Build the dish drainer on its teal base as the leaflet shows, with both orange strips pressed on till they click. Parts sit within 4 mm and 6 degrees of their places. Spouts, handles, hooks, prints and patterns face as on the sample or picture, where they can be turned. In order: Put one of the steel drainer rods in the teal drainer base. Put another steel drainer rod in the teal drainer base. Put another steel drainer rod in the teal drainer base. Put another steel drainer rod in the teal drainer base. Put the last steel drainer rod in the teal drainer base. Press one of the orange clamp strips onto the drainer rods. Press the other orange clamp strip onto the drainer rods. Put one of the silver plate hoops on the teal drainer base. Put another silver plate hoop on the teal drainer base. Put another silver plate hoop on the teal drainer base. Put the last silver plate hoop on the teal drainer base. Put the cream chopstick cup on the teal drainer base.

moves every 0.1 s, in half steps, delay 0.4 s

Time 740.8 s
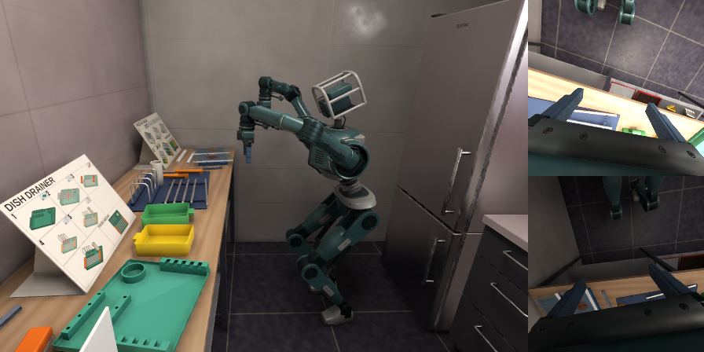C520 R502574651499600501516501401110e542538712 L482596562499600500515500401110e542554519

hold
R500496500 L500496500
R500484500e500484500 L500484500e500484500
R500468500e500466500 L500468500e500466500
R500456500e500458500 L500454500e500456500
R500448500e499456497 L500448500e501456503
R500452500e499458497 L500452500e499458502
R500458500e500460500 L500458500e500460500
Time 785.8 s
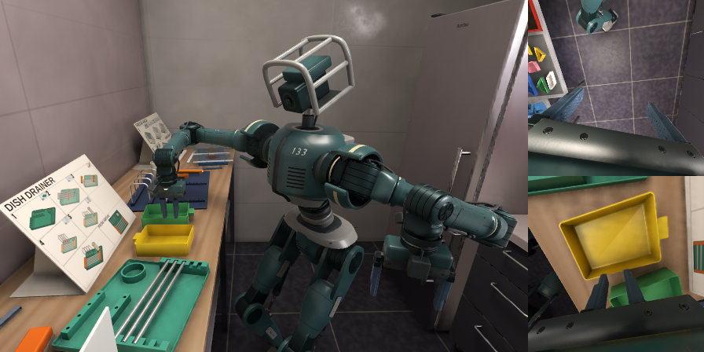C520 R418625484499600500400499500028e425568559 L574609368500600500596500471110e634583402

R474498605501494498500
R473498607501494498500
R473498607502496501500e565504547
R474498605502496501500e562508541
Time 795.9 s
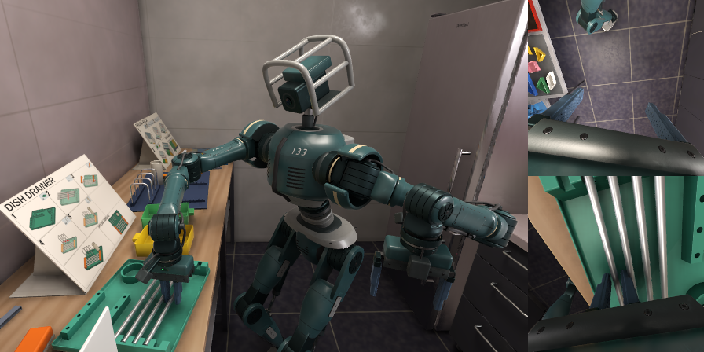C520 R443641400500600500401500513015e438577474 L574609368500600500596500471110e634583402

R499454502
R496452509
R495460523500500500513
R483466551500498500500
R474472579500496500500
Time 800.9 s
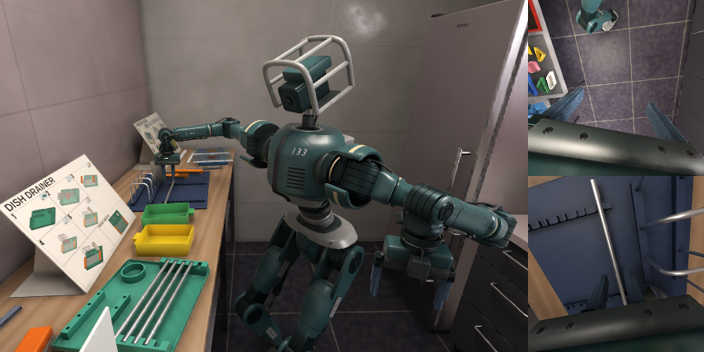C520 R389633577500600500401500486028e461569596 L574609368500600500596500471110e634583402

R500518500
R500510500
hold
hold
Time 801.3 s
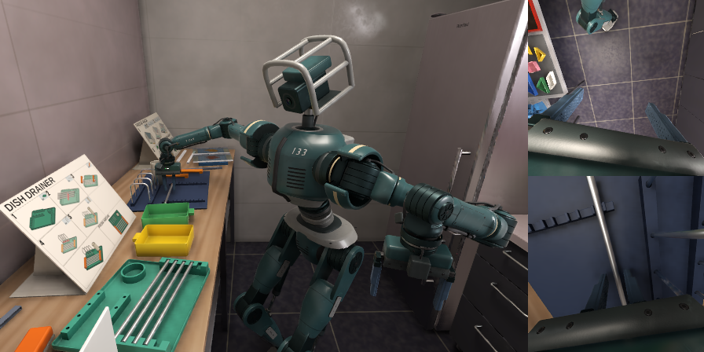C520 R390642574500600500401500486028e459569595 L574609368500600500596500471110e634583402

R500500500500498500472
hold
hold
hold
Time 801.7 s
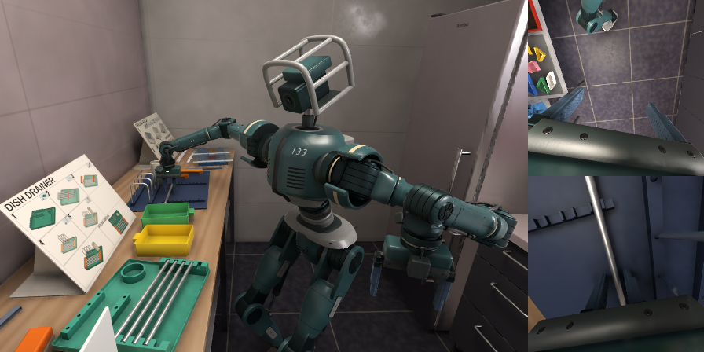C520 R390644574500600500401500486028e459569595 L574609368500600500596500471110e634583402

hold
hold
hold
hold
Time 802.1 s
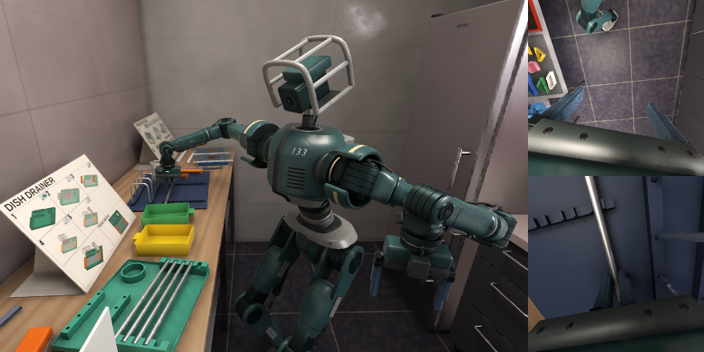C520 R390644574500600500401500485010e459569595 L574609368500600500596500471110e634583402

R500474500e512506503
R501448498
R503426492
R505416484500502500500
R513418463
R520430441499502497500
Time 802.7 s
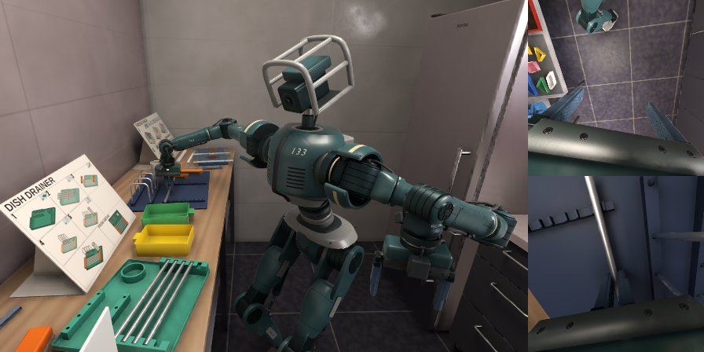C520 R390639574500600500401500485009e460570596 L574608368500600500596500471110e634583402

R526448421501504496500
R530466407499504497500e478504486
R535482399499504497500e472506484
R537492397499506497500
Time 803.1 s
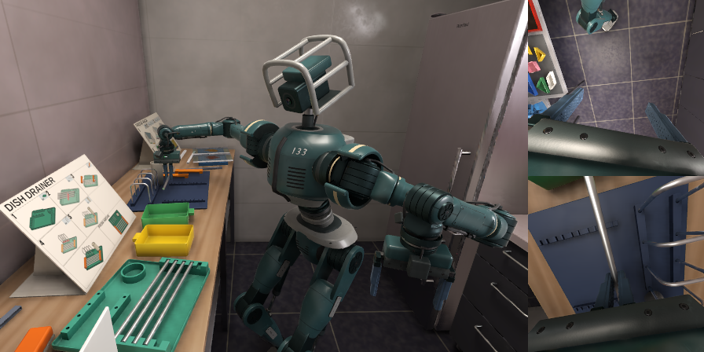C520 R393621566500600500401500487009e461569596 L574609368500600500596500471110e634583402

R535498396498506496500
R535500396498504496500
R537500397501504496500
R537500397501504496500
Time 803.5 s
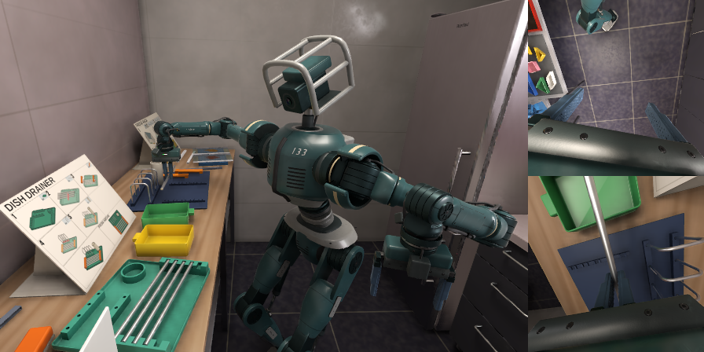C520 R400616545502600501400502491009e455569593 L574609368500600500596500471110e634583402

R537500397499504497500
R537500397499506497500
R537500397498506496500
R535500396498504496500e446490429 Le498500499
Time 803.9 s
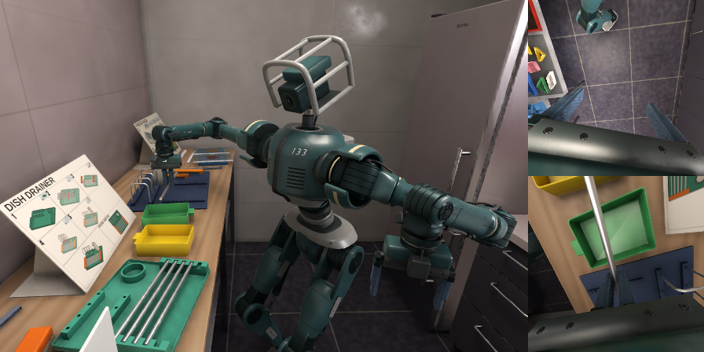C520 R407616522505600501400505494009e444568585 L574608368500600500596500471110e634583402

R535500396499504497500e447484420
R535498399499506497500e452488416
R537500397e457498409
R537502397499504497500e463498404
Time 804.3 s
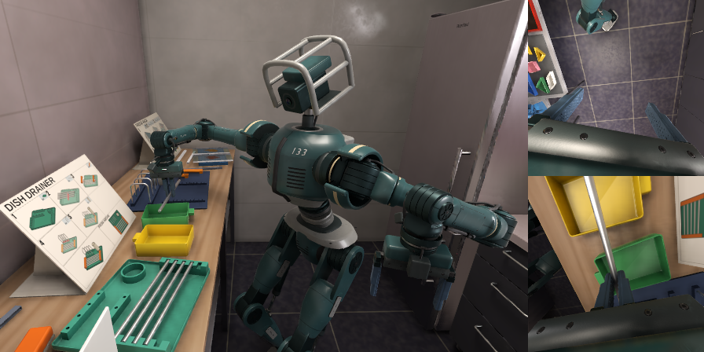C520 R415616499507600501400507497009e431567571 L574608368500600500596500471110e634583402

R535504399499506497500
R534504398
R535504399499504497500
R537506397499504497500
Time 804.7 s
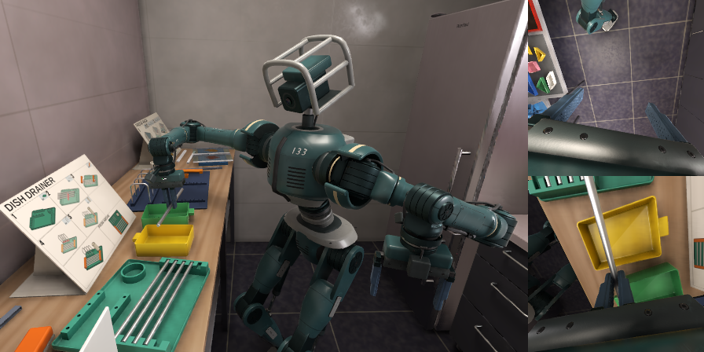C520 R423616476509600501400509501009e421565550 L574609368500600500596500471110e634583402

R535506396499504497500
R534508398498506499500
R535510399498506499500
R535512399498504499500e523500403
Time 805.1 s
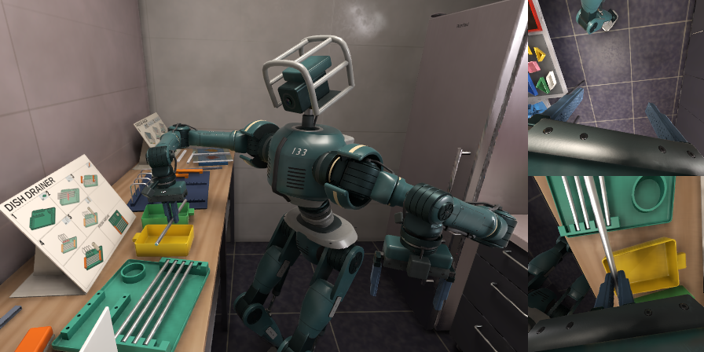C520 R430617455511599501401510504009e418566533 L574608368500600500596500471110e634583402

R534514398498504499500
R533518399498504499500
R533526399499504497500
R529530404498504499500
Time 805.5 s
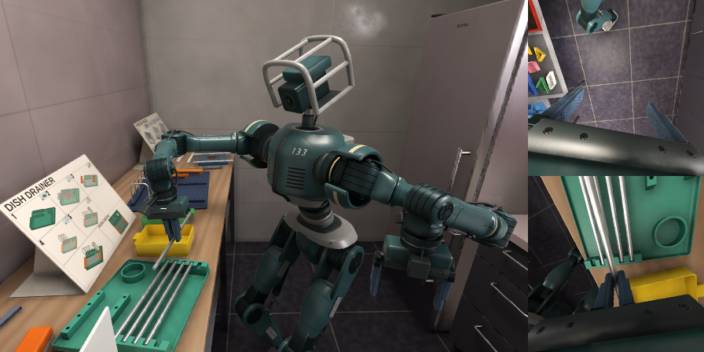C520 R439620430512599500401512508009e421567504 L574608368500600500596500471110e634583402

R526538421498504499500
R518542440
R508538467
R502530487
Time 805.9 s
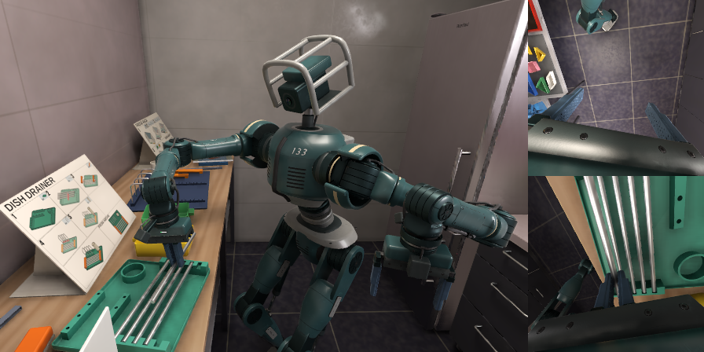C520 R446625407514599500402514511009e431570482 L574609368500600500596500471110e634583402

R499520497
R499512502
R499506502
R499504502
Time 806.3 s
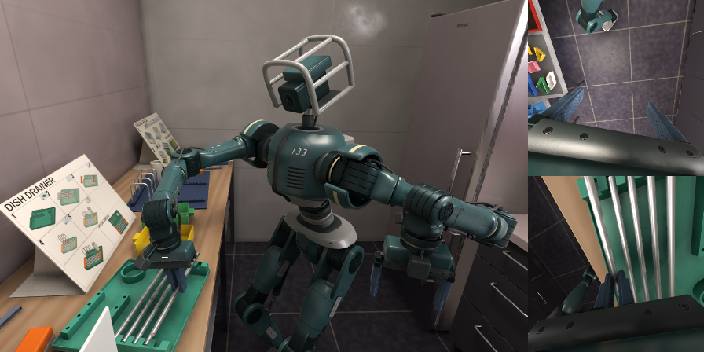C520 R449633398515599499402515513009e438574474 L574609368500600500596500471110e634583402

hold
hold
hold
R503510499498500499500
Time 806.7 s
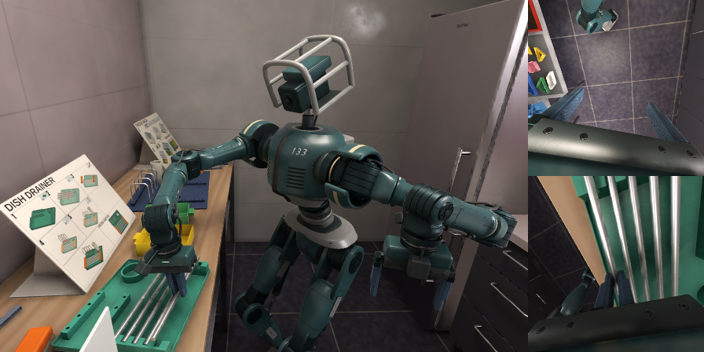C520 R449635399515599499402515512009e438575474 L574609368500600500596500471110e634583402

R507520500
R506522502
R503518499
R500516500
R500514500
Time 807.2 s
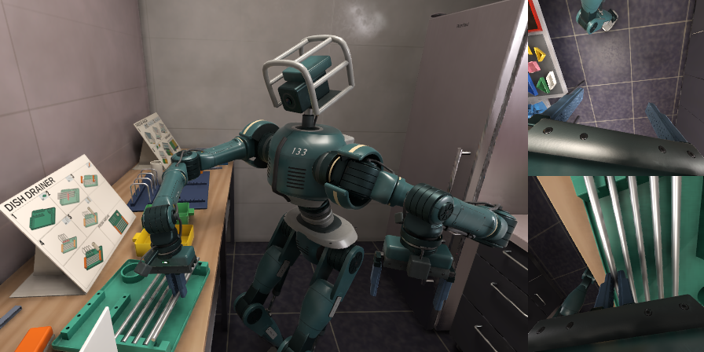C520 R449636399515599498402515512009e438576474 L574609368500600500596500471110e634583402

R500508500
R500504500
hold
hold
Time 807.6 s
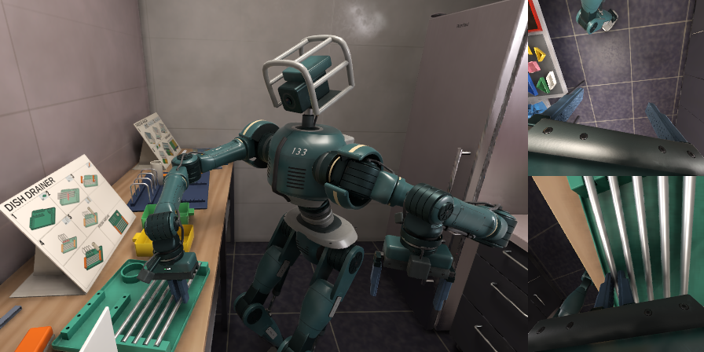C520 R450640399515599498402515512009e438578474 L574609368500600500596500471110e634583402

R500500500500500500500
hold
hold
hold
R500500500500500500510
R500500500500500500506
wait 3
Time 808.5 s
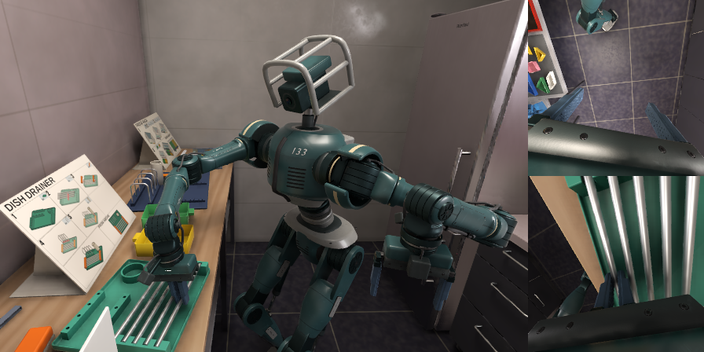C520 R450641399515599499402515512009e438578474 L574609368500600500596500471110e634583402

hold
hold
hold
hold
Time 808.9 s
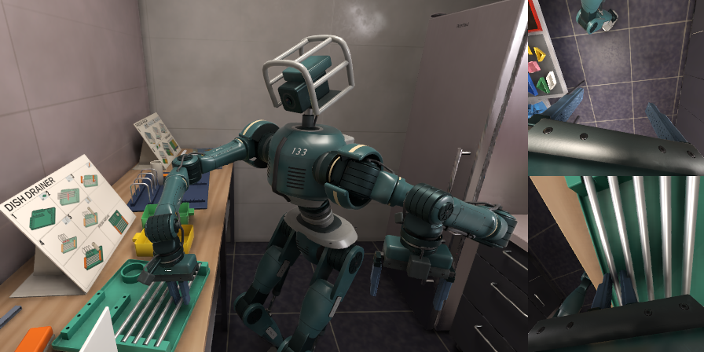C520 R450641399515599499402515512015e438578474 L574609368500600500596500471110e634583402

R500478500
R499456502
R499444502
R499444502500502500535
R496456514498504499500
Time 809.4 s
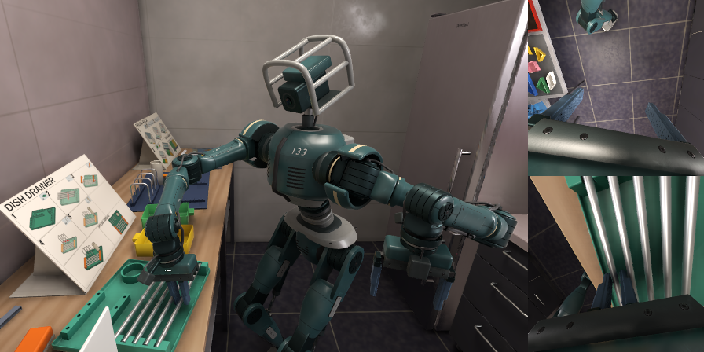C520 R450641399515599499402515512015e438578474 L574609368500600500596500471110e634583402

R490470534497506501500
R480478563496510502500
R473484588494514501500
R468490603494518501500
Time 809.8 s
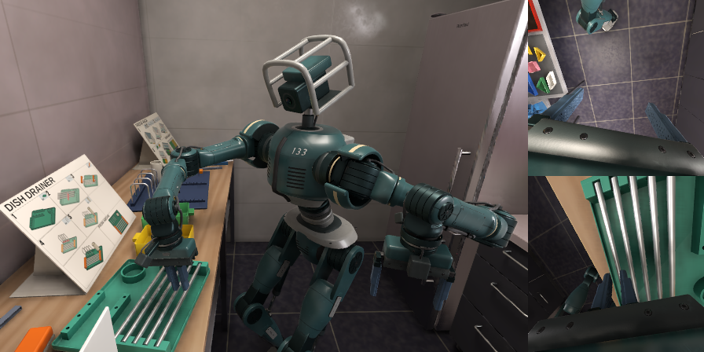C520 R449628400515599498402515514024e436572476 L574609368500600500596500471110e634583402

R466494609495520504500
R465498611495520504500
R464500613493518503500
R465500616495518504500
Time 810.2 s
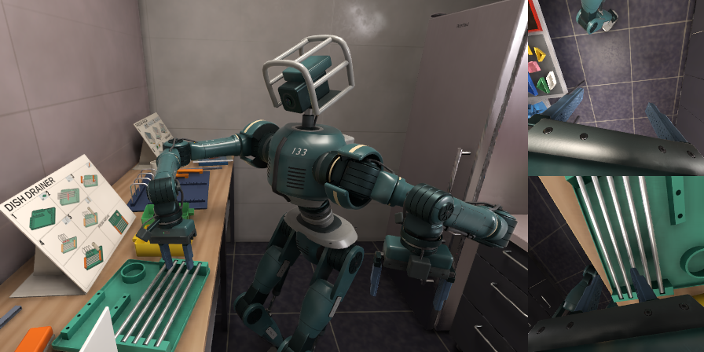C520 R444624418513599492404514523050e423569496 L574609368500600500596500471110e634583402

R466500614495520504500
R465500611495520504500
R464502613497518505500
R464502613497518505500
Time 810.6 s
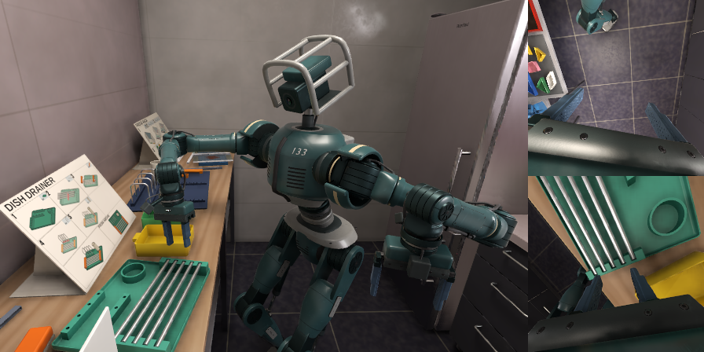C520 R437624440508599486407513535050e418569517 L574609368500600500596500471110e634583402

R464500613495520504500
R464500613495520504500
R462500612497518505500
R462500612497518508500
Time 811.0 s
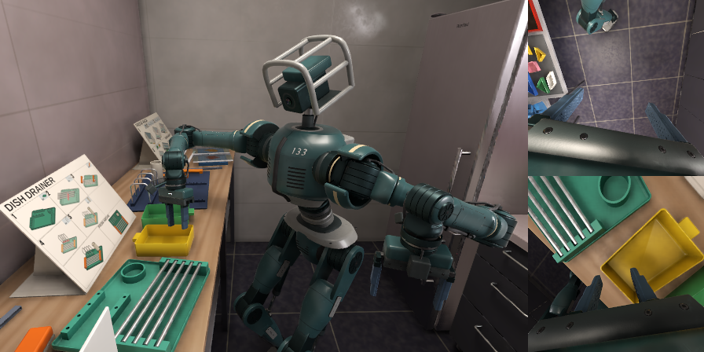C520 R429624468501598480414511549050e422570554 L574609368500600500596500471110e634583402

R464502613497520508500
R464500613496520507500
R461500613497520505500e599498572 Le500498500
R461500613498520506500e596504558
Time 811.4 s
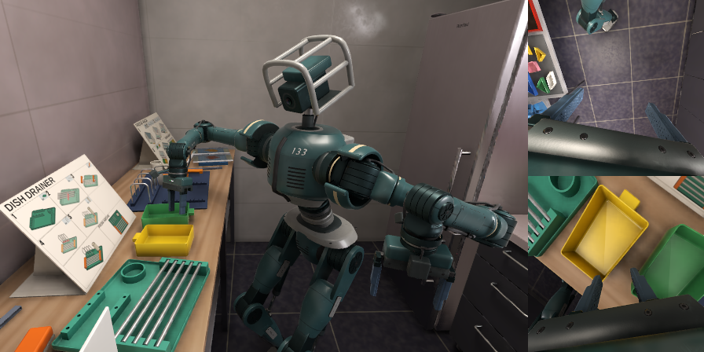C520 R421624493493597477421509561050e439569580 L574609368500600500596500471110e634583402

R461500613497520508500e592502546
R463502614497520508500e586500537
R463502614497520508500e578500527
R462502616499518509500e567502518
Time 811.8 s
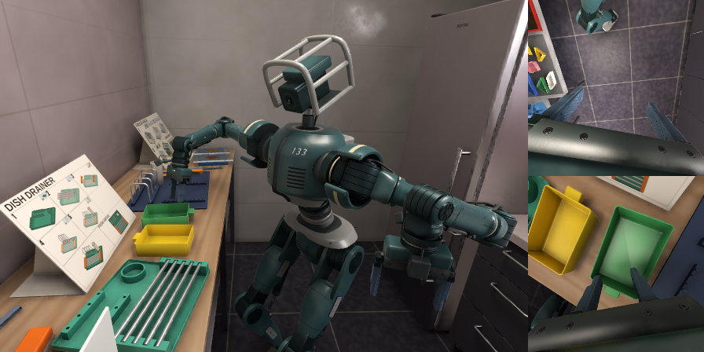C520 R413624519485596475431508572050e461568596 L574609368500600500596500471110e634583402

R462502616500518507500e556504513
R463500614498520506500e547506509
R463502614499520509500e539504506
R465502616499520509500e527506503
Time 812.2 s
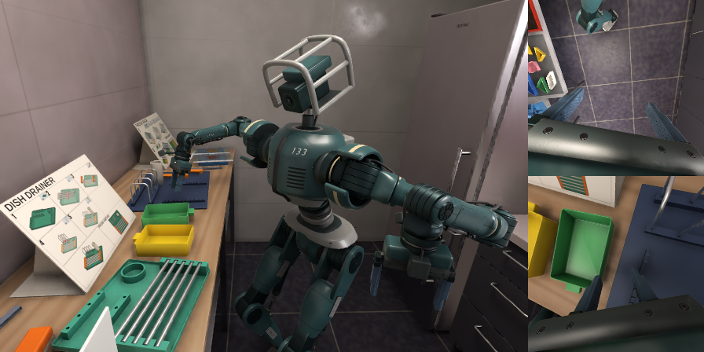C520 R405624545476594476442506581050e479568602 L574609368500600500596500471110e634583402

R463502617500520507500e518508502
R463502614500520507500e507512500
R463504614502520508500e496510499
R463506617502520508500e494510498
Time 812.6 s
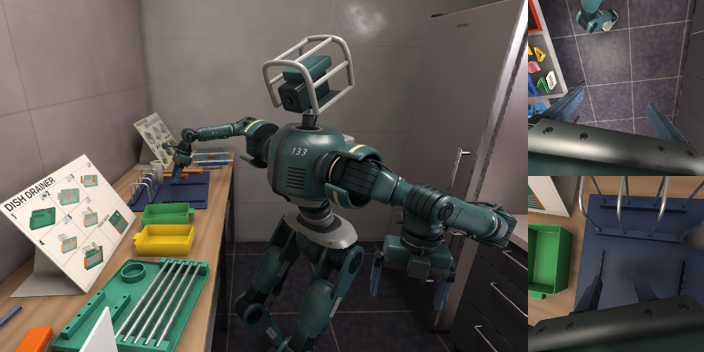C520 R397625570467592479455505589050e487570604 L574609368500600500596500471110e634583402

R463504617502520508500e485512497
R463506614502520508500e474512495
R464508613502518508500
R468510599502516508500
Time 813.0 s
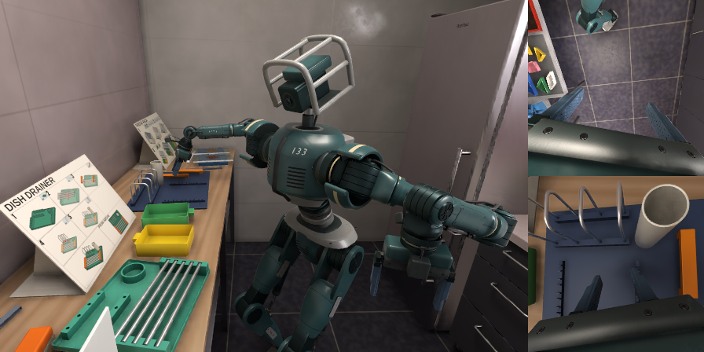C520 R389626596460590484469503595050e487572603 L574609368500600500596500471110e634583402

R474512579503514507500
R483514551502510504500
R491514525
R494512508
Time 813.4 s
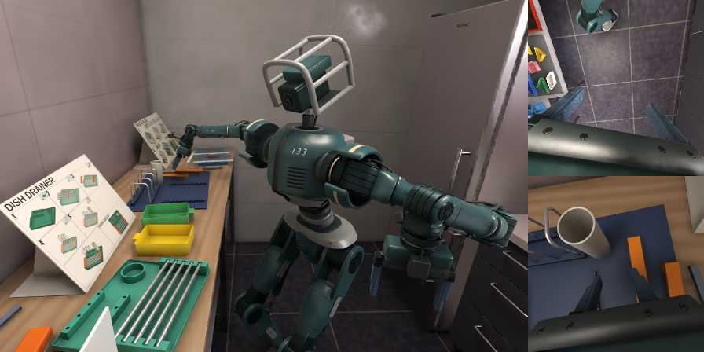C520 R383627618453588489480502598050e482574603 L574608368500600500596500471110e634582402

R497510501
R499506497
R501504498
hold
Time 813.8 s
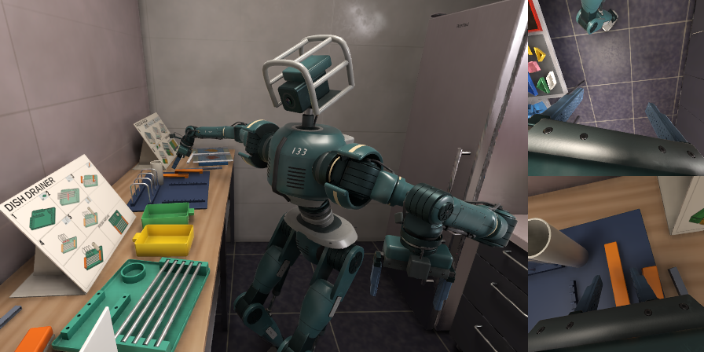C520 R380631628451587492486501599050e475576601 L574609368500600500596500471110e634582402

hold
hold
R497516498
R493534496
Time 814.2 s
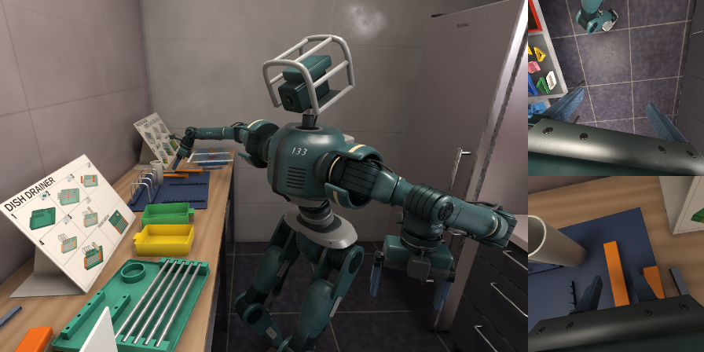C520 R380632628451587493486500599050e475576601 L574609368500600500596500471110e634582402

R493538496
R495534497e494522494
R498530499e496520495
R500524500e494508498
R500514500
